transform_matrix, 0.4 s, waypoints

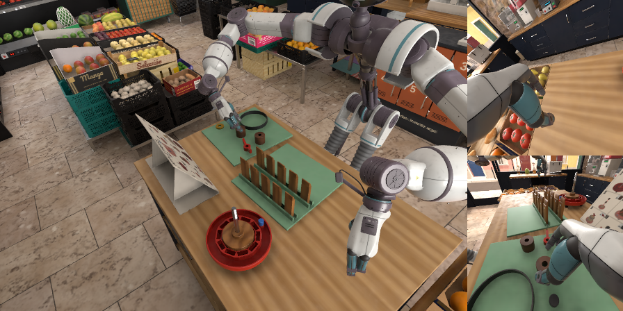R 533 -284 945, -45 26 -85, 50 86 0, 43, tips 21 14 153, 21 101 155, 9 54 93. L 721 535 1045, 0 0 -100, -83 -56 0, 35, tips 22 -20 153, 22 -96 155, 9 -55 92. Base. Camera 1136 698 1806, -36 -64 -68, -82 56 -10
right matrix: -0.738 0.503 -0.450 0.533 0.428 0.864 0.264 -0.284 0.522 0.003 -0.853 0.945; gripper: 0.043; thumb: 0.021 0.014 0.153; index: 0.021 0.101 0.155; middle: 0.009 0.054 0.093
left matrix: 0.558 -0.830 0.000 0.721 -0.830 -0.558 0.000 0.535 0.000 0.000 -1.000 1.045; gripper: 0.035; thumb: 0.022 -0.020 0.153; index: 0.022 -0.096 0.155; middle: 0.009 -0.055 0.092
base: 0.000 0.000 0.000

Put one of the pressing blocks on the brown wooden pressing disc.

right matrix: -0.737 0.496 -0.459 0.533 0.422 0.868 0.260 -0.284 0.528 -0.002 -0.849 0.909; middle: 0.009 0.054 0.092
left matrix: 0.558 -0.830 0.001 0.721 -0.830 -0.558 0.001 0.535 0.000 -0.002 -1.000 1.045; index: 0.022 -0.095 0.155
